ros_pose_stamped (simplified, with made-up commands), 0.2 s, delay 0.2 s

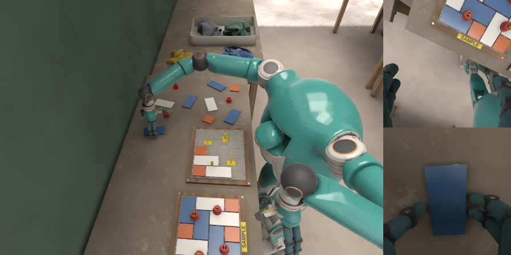R 564 -398 23, -1 1 -100, 22 98 1, 60, tips 0 -39 145, 12 38 146, -12 38 146. L 322 346 284, 0 0 -100, 0 -100 0, 126, tips 0 75 145, 12 -74 147, -12 -74 147. Base. Camera 598 570 995, -16 -67 -72, -96 29 -5
right_pose: {position: {x: 0.5642, y: -0.3980, z: 0.0232}, orientation: {x: -0.111, y: -0.994, z: -0.005, w: 0.006}}
right_gripper: {position: 0.0600}
right_thumb: {thumb_x: 0.0000, thumb_y: -0.0390, thumb_z: 0.1454}
right_index: {index_x: 0.0115, index_y: 0.0383, index_z: 0.1465}
right_middle: {middle_x: -0.0115, middle_y: 0.0380, middle_z: 0.1464}
left_pose: {position: {x: 0.3220, y: 0.3459, z: 0.2842}, orientation: {x: -1.000, y: 0.000, z: 0.001, w: 0.001}}
left_gripper: {position: 0.1261}
left_thumb: {thumb_x: 0.0000, thumb_y: 0.0751, thumb_z: 0.1454}
left_index: {index_x: 0.0115, index_y: -0.0740, index_z: 0.1466}
left_middle: {middle_x: -0.0115, middle_y: -0.0740, middle_z: 0.1466}
base: {forward: 0.0000, left: 0.0000, turn_left: 0.000}

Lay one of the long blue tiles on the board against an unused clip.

right_pose: {position: {x: 0.5642, y: -0.3973, z: 0.0136}, orientation: {x: -0.111, y: -0.994, z: -0.005, w: 0.005}}
right_gripper: {position: 0.0626}
right_thumb: {thumb_x: 0.0000, thumb_y: -0.0401, thumb_z: 0.1454}
right_index: {index_x: 0.0115, index_y: 0.0389, index_z: 0.1465}
right_middle: {middle_x: -0.0115, middle_y: 0.0394, middle_z: 0.1463}
left_pose: {position: {x: 0.3218, y: 0.3460, z: 0.2844}, orientation: {x: -1.000, y: 0.001, z: 0.001, w: 0.001}}
base: {forward: -0.0002, left: -0.0001, turn_left: 0.000}
